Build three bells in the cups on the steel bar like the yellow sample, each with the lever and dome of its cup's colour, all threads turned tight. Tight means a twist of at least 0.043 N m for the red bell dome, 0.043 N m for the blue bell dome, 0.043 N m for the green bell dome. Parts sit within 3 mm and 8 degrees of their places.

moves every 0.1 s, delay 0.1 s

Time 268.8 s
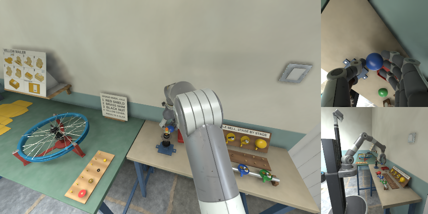C538 R518659398500600500588500548047t500464676i530526677m500535679r470526677e522549307

R547478471499487500500
R546483471499482500500
R545487472499478500500
R544489472499475499500
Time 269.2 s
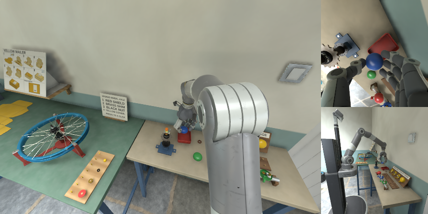C538 R540648384500600501575500567047t500464676i530526677m500535679r470526677e534536292

R543492472499473499500
R542493471499471500500
R541495472499470500500
R540496472499470499500
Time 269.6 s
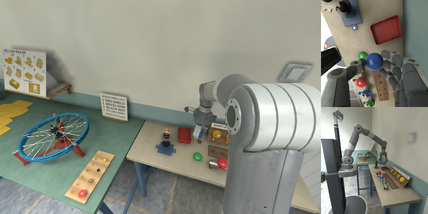C538 R557645373500600501546500589047t500464676i530526677m500535679r470526677e541533285

R539498472499469499500
R538499472499468500500
R538500472500467500500
R537501472500466500500
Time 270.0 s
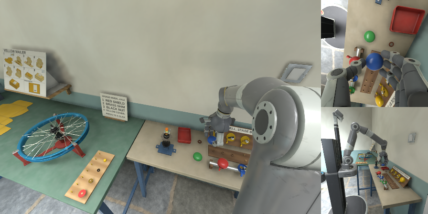C538 R576643359500600500494500600047t500464676i530526677m500535679r470526677e547529275

R535502472499466499500
R535504472499465499500
R534506473500465500500
R534508472500465500500
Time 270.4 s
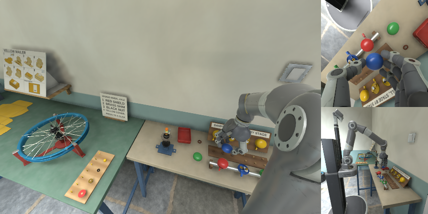C538 R590645348500600500450500587047t500464676i530526677m500535679r470526677e550528270

R532511473500466499500
R529513476500468499500
R523515480499474499500
R517517485499481499500
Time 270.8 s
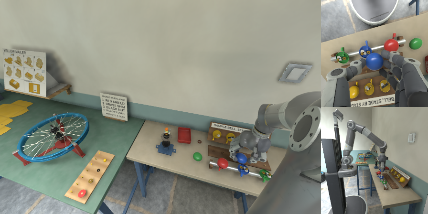C538 R605650335500600501412499547047t500464676i530526677m500534679r470526677e554528269

R510516491500487500500
R505513496500494500500
R502509499500498499500
R500505500
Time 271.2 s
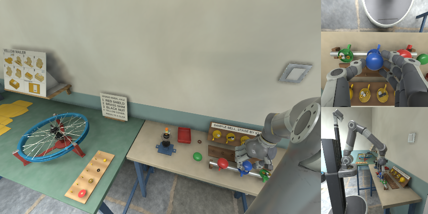C538 R609656332499600500405499532047t500464676i530526677m500535679r470526677e556529272

R500501500500500500500
hold
hold
hold
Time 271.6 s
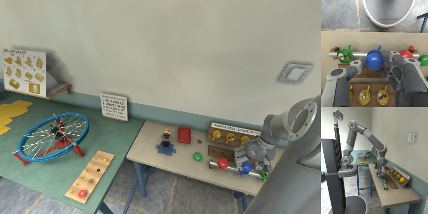C538 R609657332500600500405500531047t500464676i530526677m500535679r470526677e556529272

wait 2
R500502500
R500505499
R500507499
R501508499
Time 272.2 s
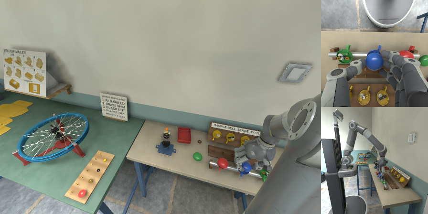C538 R609659331500600500405500531047t500464676i530526677m500535679r470526677e557530273

R501508500
R500507500
R499505500
hold
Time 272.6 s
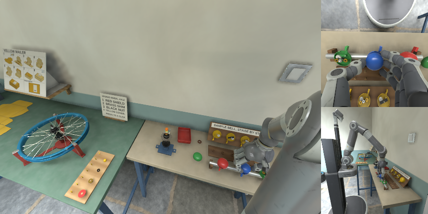C538 R609662331500600500405500531047t500464676i530526677m500535679r470526677e558530275

R500501500
hold
hold
R500500500500510500500e496500503
R500499500500521500500
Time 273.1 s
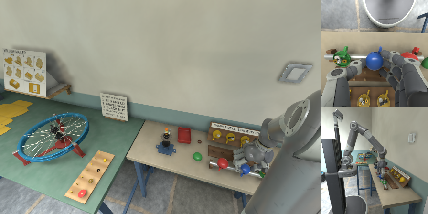C538 R609662331500600500406500533046t500464676i530526677m500534679r470526677e557530276

R500499500500533500500t500506499
R500499500500542500500
R500498500500547500500t500505499m500490498
R500498500500549500500
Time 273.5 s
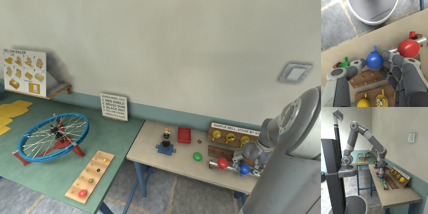C538 R609662331500600500430500571046t500465676i530526677m500534679r470526677e556531276

R500498500500550500500
R500499500500551500500t500505499
R500499500500551500500
R500500500499550500500t500504499
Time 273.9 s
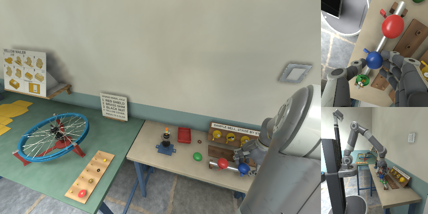C538 R609662332500600500498500600043t500465676i530526677m500532679r470526677e554531277

R500500500499550500500
R500500500500551500500e492502507
R500499499501552500500
R500499499500553500500t500503500
